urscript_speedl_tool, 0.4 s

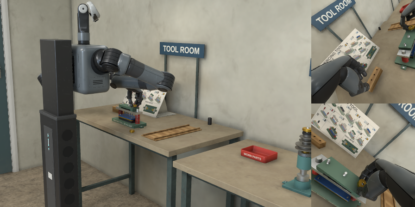R -125 456 2184, 0 100 1, 78 -1 63, 21, tips 17 27 124, 25 65 125, 6 65 124, -14 43 56. L -325 378 2484, 0 100 0, -98 0 -21, 18, tips 17 -29 124, 25 -64 125, 6 -64 125, -13 -40 67. Base. Camera 1393, 0 20 98, 100 -1 0

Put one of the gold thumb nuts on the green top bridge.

speedl(in_tool([0.000, 0.003, 0.000, 0.03, 0.00, 0.98]), a=5) # right
rq_move(240) # right
set_thumb([0.000, 0.000, 0.000]) # right
set_index([0.000, 0.000, 0.000]) # right
set_middle([0.000, 0.000, 0.000]) # right
set_ring([0.000, 0.000, 0.000]) # right
speedl(in_tool([0.000, 0.000, 0.000, 0.00, 0.00, 0.00]), a=5) # left
rq_move(208) # left
set_thumb([0.000, 0.000, 0.000]) # left
set_index([0.000, 0.000, 0.000]) # left
set_middle([0.000, 0.000, 0.000]) # left
set_ring([0.000, 0.000, 0.000]) # left
set_base([0.000, 0.000, 0.000])
